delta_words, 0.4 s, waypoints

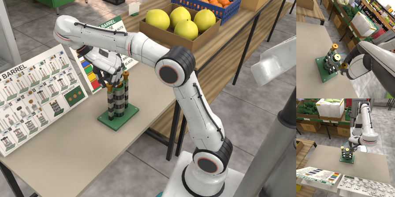R -122 725 881, 0 100 0, 100 0 4, 13, tips 21 43 177, 22 89 179, 9 64 89, -14 61 80, -31 59 72. Base. Camera 959, 4 67 74, 100 -6 0

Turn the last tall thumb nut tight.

R right 1 ccw 8 open 8t500494500i499506500m500500505r500498503l500498503 B500500500
